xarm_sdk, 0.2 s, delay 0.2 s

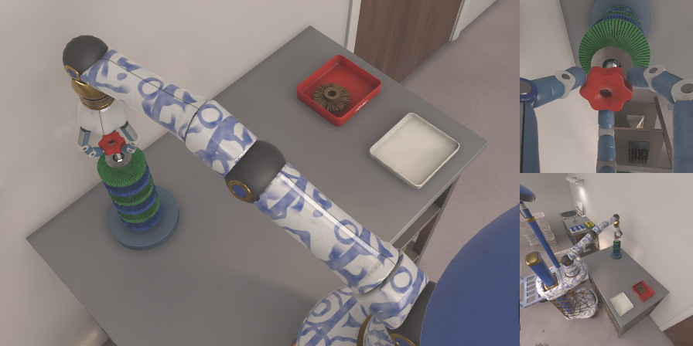R 704 125 315, 12 2 -99, -81 58 -9, 45, tips 0 -31 146, 26 15 146, -26 15 146. Base. Camera -2 368 1232, 41 -36 -84, -70 -71 -3
arm.set_servo_cartesian([704.2, 124.6, 314.8, -174.9, 5.1, -124.8])
arm.set_gripper_position(270)
arm.move_thumb(0.0, -31.0, 146.2)
arm.move_index(26.5, 15.5, 145.9)
arm.move_middle(-26.0, 14.9, 146.2)
base.move(0.0, 0.0, 0.0)

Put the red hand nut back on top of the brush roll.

arm.set_servo_cartesian([703.3, 124.5, 309.9, -174.8, 5.1, -124.8])
arm.set_gripper_position(183)
arm.move_thumb(0.0, -22.6, 143.6)
arm.move_index(14.7, 10.1, 141.9)
arm.move_middle(-14.8, 8.1, 142.2)
base.move(0.0, 0.1, 0.0)
